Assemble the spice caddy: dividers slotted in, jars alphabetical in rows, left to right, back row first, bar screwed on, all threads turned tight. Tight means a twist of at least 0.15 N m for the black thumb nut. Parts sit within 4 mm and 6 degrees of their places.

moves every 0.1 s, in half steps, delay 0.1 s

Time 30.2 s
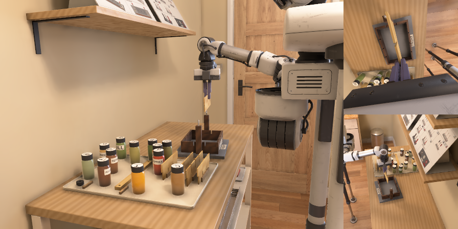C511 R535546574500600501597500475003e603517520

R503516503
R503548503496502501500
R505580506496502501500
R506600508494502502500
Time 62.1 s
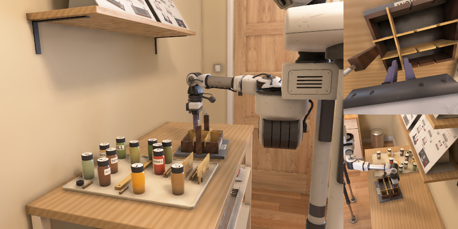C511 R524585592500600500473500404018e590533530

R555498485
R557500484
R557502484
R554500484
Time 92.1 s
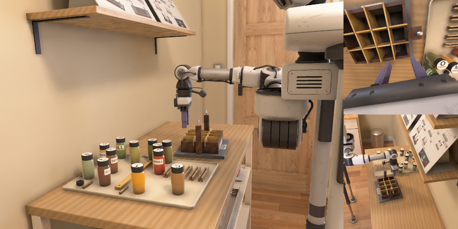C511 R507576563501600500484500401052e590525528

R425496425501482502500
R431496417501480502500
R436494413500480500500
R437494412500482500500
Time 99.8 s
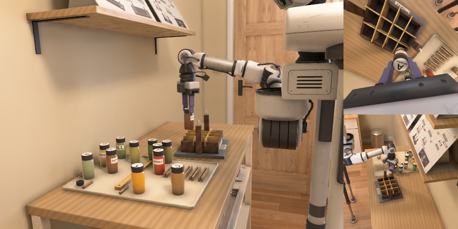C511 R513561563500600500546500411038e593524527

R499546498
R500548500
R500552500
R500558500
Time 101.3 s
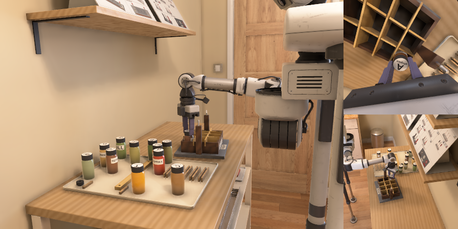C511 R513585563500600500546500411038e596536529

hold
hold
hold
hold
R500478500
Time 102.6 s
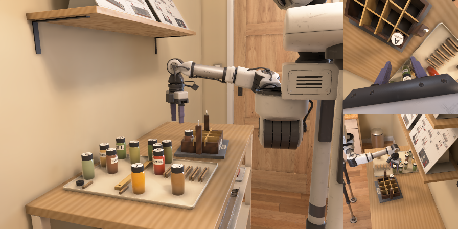C511 R498569555500600500549500413052e586528529

R405506454500494500500
R410510455500494500500
R420516460
R443524472501498502500
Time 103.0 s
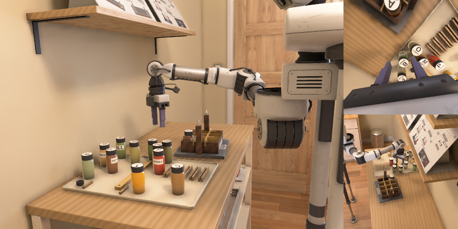C511 R479571546501600500552500415052e569527531

R469530484
R489520493
hold
R501500502500498500500
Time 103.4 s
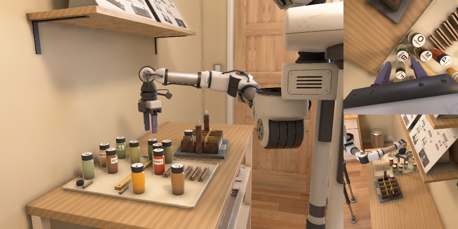C511 R473575543500600500553500415052e562529531

hold
hold
R500500500
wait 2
R502514496
R505528493
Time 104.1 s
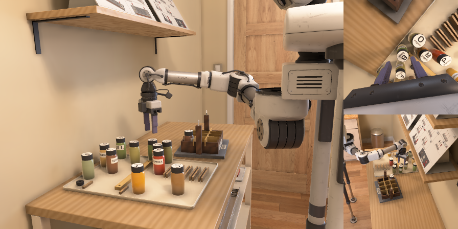C511 R473575543500600500554500416052e562529531

R508542494
R505548496
R500542497
R499530498
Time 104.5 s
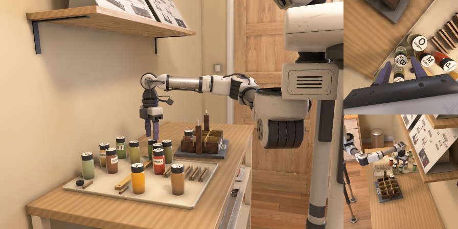C511 R474583542500600500554500416052e564533532

R499514498
R500504500
hold
hold
R500500500498500501460
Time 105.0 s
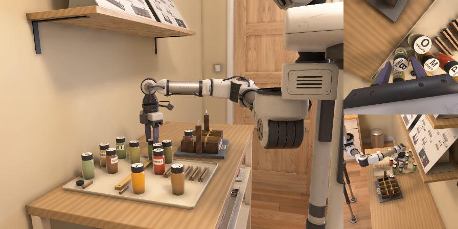C511 R474587541500600500554500416052e564535532

R500500500498500501460
R500500500500500500460
R500500500
R500500500500500500460
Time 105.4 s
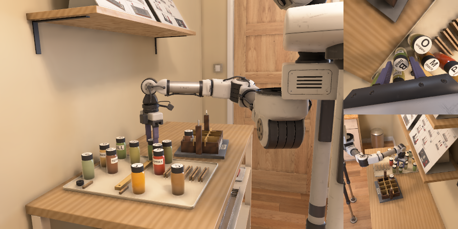C511 R474587541500600500554500416040e564535532

R500500500500500500490
R500500500500500500490
R500500500500500500490
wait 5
R500476500
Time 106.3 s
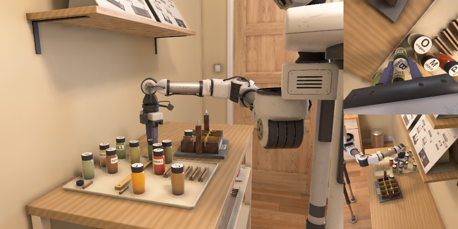C511 R474587541500600500554500416038e564535532

R504448502
R513424510
R529418523
R552426540
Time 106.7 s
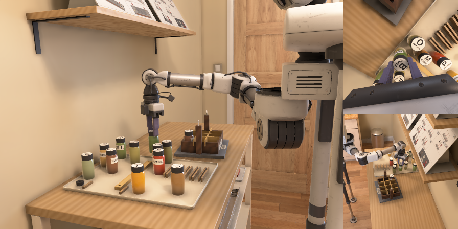C511 R476576543500600500554500416038e565531532

R570440556
R581448563
R581450563
R582458564
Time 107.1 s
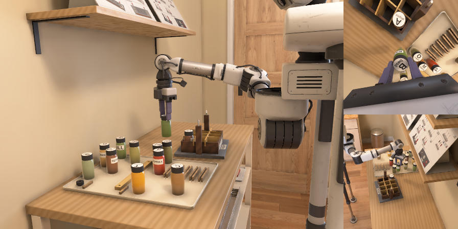C511 R491563555499600500554500416038e574525530

R583468566
R586484566
R582496564
R566504552
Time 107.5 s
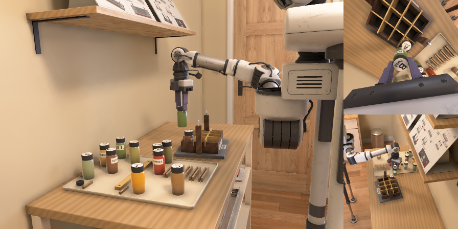C511 R508558568499600500554500416038e585523528

R545504535
R521502516
R507500505
hold
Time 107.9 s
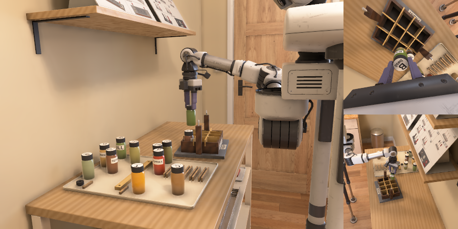C511 R516558575500600500554500416038e590524528

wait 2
R500520500
R501540502
R501550502
R501548502
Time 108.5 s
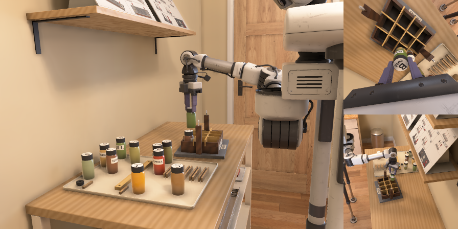C511 R517563575500600500554500416038e591526528

R500550500
R500552500
R500556500
R500558500
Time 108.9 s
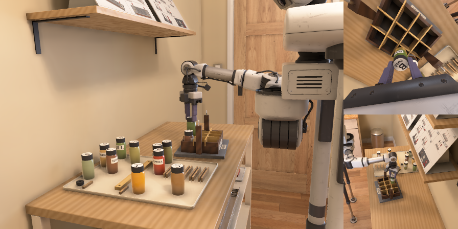C511 R517573575500600500554500416038e593532529

R500548500
R500532500
R500518500
R500510500
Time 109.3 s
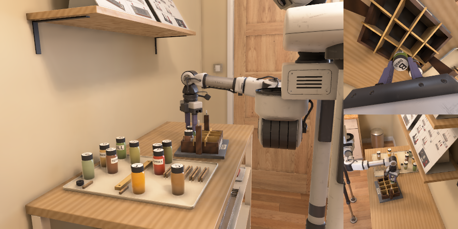C511 R517584575500600500554500416038e594537529

hold
hold
R500504500500502500514
hold
hold
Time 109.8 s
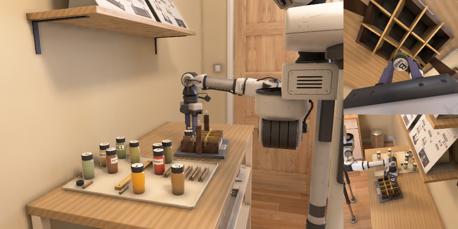C511 R517585575500600500553500415038e594537529

hold
hold
hold
R500498500
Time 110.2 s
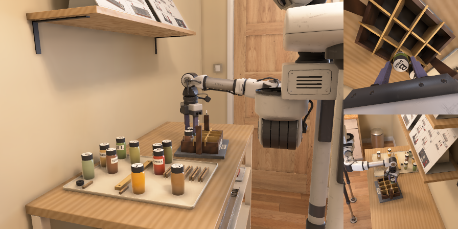C511 R517585575500600500553500415052e594537529

hold
hold
R499476498
R499448496500498500500
R496424477
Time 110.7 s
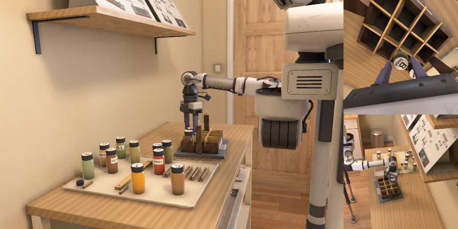C511 R516582575500600500553500415052e594537529

R493416457500496500500
R489420434500494500500e510440481
R487434415499492498500e515440477
R485460401499492498500e516460482
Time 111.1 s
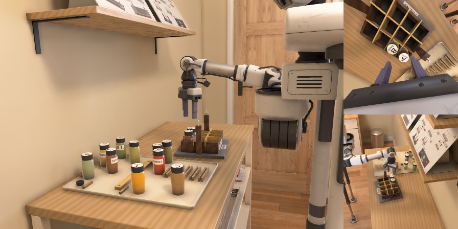C511 R515565564500600500556501417052e595527527

R481486393500492500500e517484489
R482504390500492500500e514490491
R480510389497490500500
R480514389497490500500
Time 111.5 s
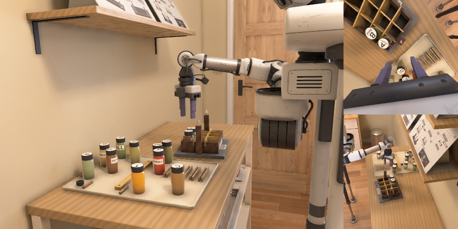C511 R511562542500600501561501421052e598521524

R480514389497492500500
R482514388500492500500e486508509
R480512389500490500500
R480514389498490501500
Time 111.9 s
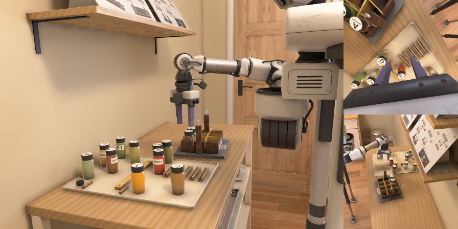C511 R507565518500600501566501425052e597520524

R480514389497490500500
R480512389497490500500
R480512389500492500500
R480514389500492500500e434488508
